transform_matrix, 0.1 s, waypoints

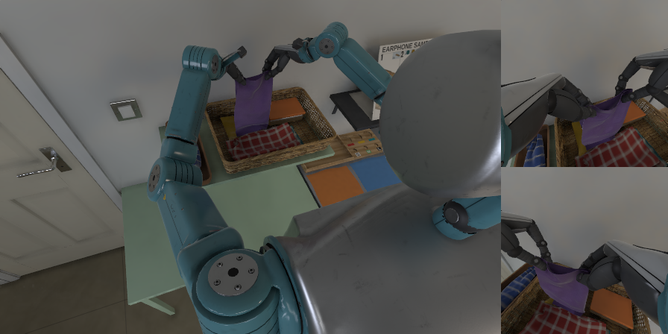R 619 -47 619, 0 54 -84, 100 0 0, 0, tips 16 45 122, 20 58 125, 4 56 124. L 618 43 620, 0 -62 -79, -100 0 0, 0, tips 19 -38 126, 22 -52 126, 7 -46 125. Base. Camera -12 260 1095, 53 -24 -81, -33 -94 6
right matrix: -0.002 1.000 0.000 0.619 0.841 0.002 0.541 -0.047 0.541 0.001 -0.841 0.619; gripper: 0.000; thumb: 0.016 0.045 0.122; index: 0.020 0.058 0.125; middle: 0.004 0.056 0.124
left matrix: 0.004 -1.000 0.002 0.618 -0.787 -0.004 -0.618 0.043 0.618 0.001 -0.787 0.620; gripper: 0.000; thumb: 0.019 -0.038 0.126; index: 0.022 -0.052 0.126; middle: 0.007 -0.046 0.125
base: 0.000 0.000 0.000

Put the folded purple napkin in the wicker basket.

right matrix: -0.004 1.000 0.000 0.613 0.836 0.003 0.548 -0.047 0.548 0.002 -0.836 0.617; thumb: 0.017 0.058 0.116; index: 0.020 0.045 0.120; middle: 0.004 0.053 0.123
left matrix: 0.004 -1.000 0.001 0.612 -0.787 -0.003 -0.617 0.043 0.617 0.002 -0.787 0.617; thumb: 0.018 -0.069 0.112; index: 0.020 -0.032 0.117; middle: 0.005 -0.038 0.120
base: 0.000 0.001 0.000
